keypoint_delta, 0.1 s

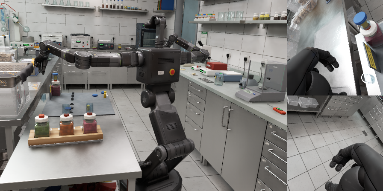R 180 282 2380, 0 100 0, -74 0 68, 30, tips 15 25 125, 24 69 126, 6 69 125, -10 40 66, -21 39 60. L -703 351 1795, -13 99 -9, 55 0 -83, 53, tips 15 -13 124, 24 -81 125, 7 -81 125, -10 -40 66, -22 -39 59. Base. Camera 585, 1 26 96, 100 -5 0

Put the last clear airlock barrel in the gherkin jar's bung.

R500500500503500497497500503t500500500i500500500m500500500r500501499l500500500 L499511502503500497498500504t500500500i500500500m500501500r500500499l500500500 B500500500
